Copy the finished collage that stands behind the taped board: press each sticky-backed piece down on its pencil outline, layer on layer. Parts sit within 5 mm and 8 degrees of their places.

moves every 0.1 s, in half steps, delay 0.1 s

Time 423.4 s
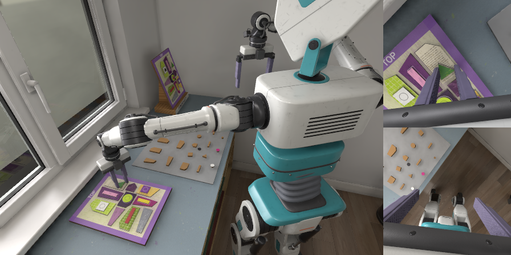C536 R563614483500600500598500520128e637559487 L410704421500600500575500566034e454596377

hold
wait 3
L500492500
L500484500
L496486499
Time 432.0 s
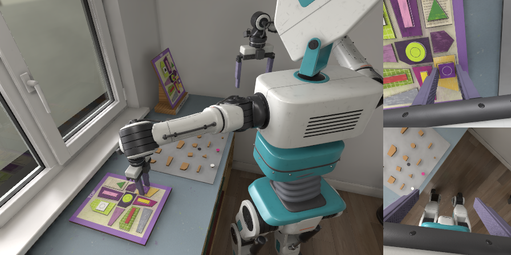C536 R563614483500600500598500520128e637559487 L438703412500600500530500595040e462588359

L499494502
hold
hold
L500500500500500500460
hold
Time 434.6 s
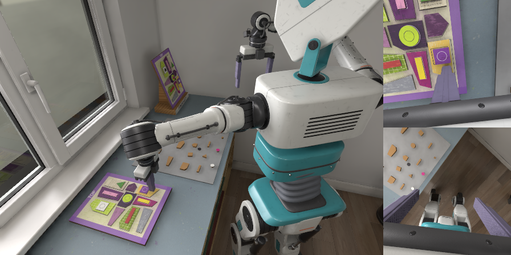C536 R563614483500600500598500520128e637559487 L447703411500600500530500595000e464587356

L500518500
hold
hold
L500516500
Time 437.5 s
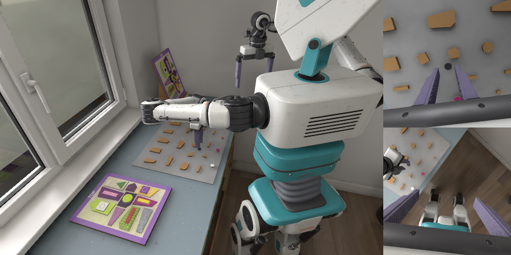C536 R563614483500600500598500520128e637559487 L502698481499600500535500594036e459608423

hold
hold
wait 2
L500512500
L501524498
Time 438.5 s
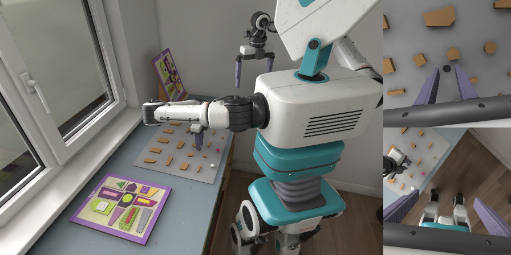C536 R563614483500600500598500520128e637559487 L502704481500600500535500594036e460610425

L500514500
L500506500
L500502500
L500500500500500500479
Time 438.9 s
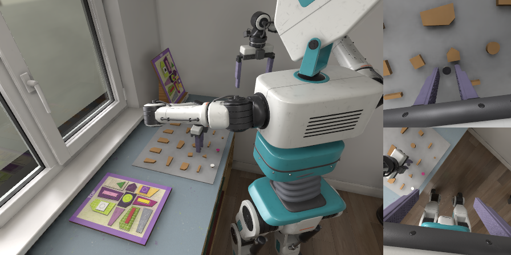C536 R563614483500600500598500520128e637559487 L502707481500600500536500593036e460612425

hold
hold
hold
hold
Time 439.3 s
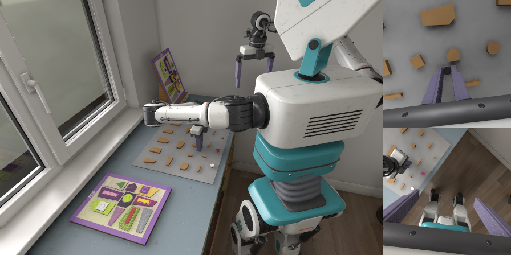C536 R563614483500600500598500520128e637559487 L502707481500600500536500593019e460612425

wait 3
L498480499
L498462499
L500468500
L499482498
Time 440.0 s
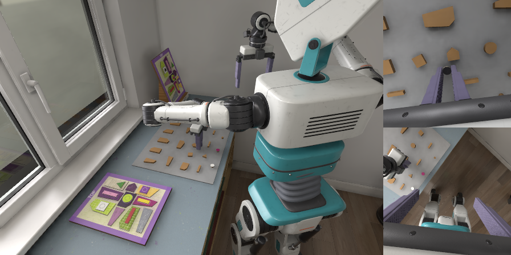C536 R563614483500600500598500520128e637559487 L502702481500600500536500593019e460610424

L486482490500502500500
L472478475501504498500
L448482456499508498500
L430490440498510499500
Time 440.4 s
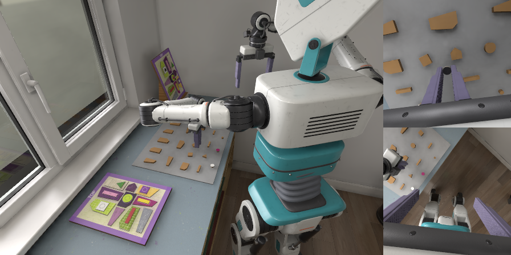C536 R563614483500600500598500520128e637559487 L499698478500600501538499593019e457608419

L422496433500510500500
L420498431500512500500
L420496431499512502500
L418496432499510502500
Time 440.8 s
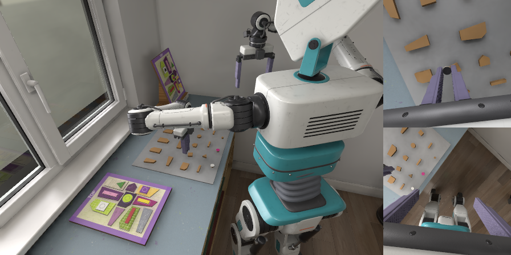C536 R563614483500600500598500520128e638559487 L482696464501600501545499589019e453602400

L418498432498510499500
L418500432498512499500
L418500432500512500500
L420500431500512500500e513478435
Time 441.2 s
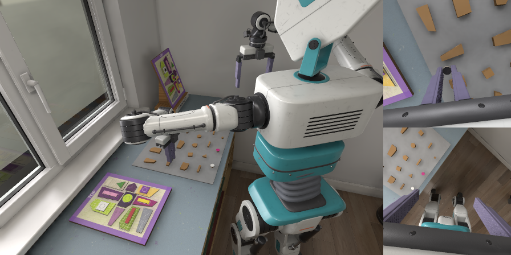C536 R563614483500600500598500520128e638559487 L464696449501600500553500585019e454596382

L420500433499512502500e515486442
L418500432499512502500
L418502432500512500500
L418504430500512500500
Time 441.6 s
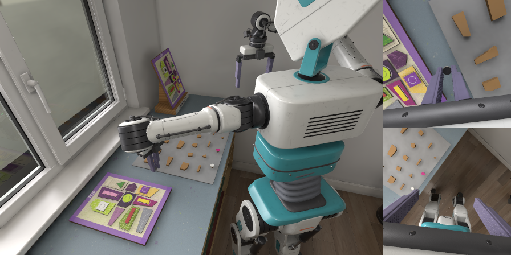C536 R563614483500600500598500520128e638559487 L445696434500600500560500580019e457592368

L418504430499512502500
L420504433499512502500
L420504433499512502500e506502485
L418506432499512502500e502508494
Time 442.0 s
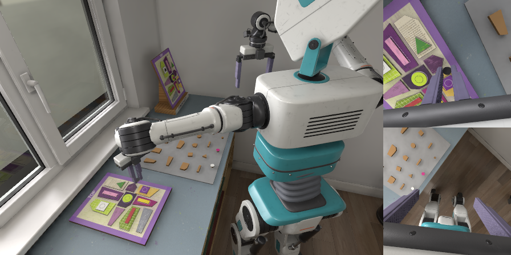C536 R563614483500600500598500520128e638559487 L427696418501600500567499574019e460590363

L418506432500512500500e500508500
L420506433500512500500
L423506436499512502500
L428506441499510502500
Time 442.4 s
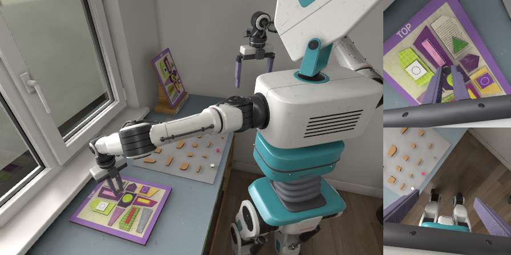C536 R563614483500600500598500520128e638559487 L411698405501600501572499569019e459592363

L444506455498508501500
L461504468498506501500
L480502484
hold
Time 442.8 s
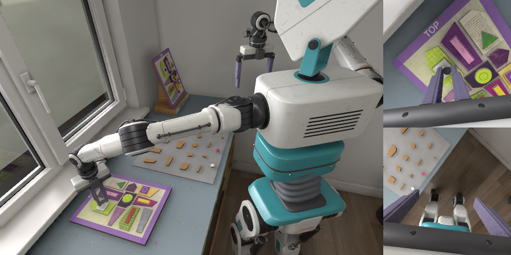C536 R563614483500600500598500520128e638559487 L396699393501600500577499563019e457595369

hold
hold
L501508498
L501516498
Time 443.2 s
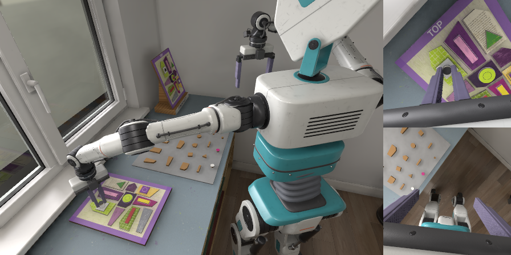C536 R563614483500600500598500520128e638559487 L396699392500600500577500563019e457595369

L500516500
L501512498
L502508499
L502506501502500501510
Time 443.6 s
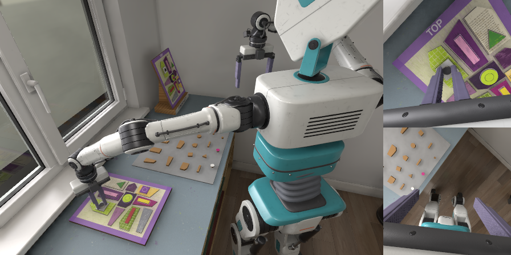C536 R563614483500600500598500520128e637559487 L396702392500600500577500563019e456596371

L499504502500500500506
hold
L500500500
hold
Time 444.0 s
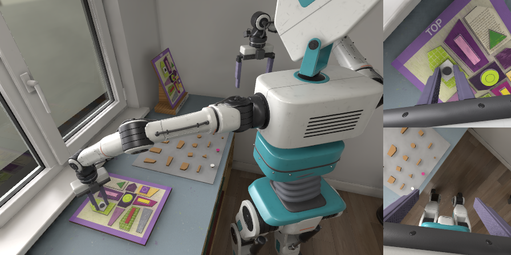C536 R563614483500600500598500520128e637559487 L396703392500600500577500563029e456596371

hold
hold
hold
L500492500
L500484500
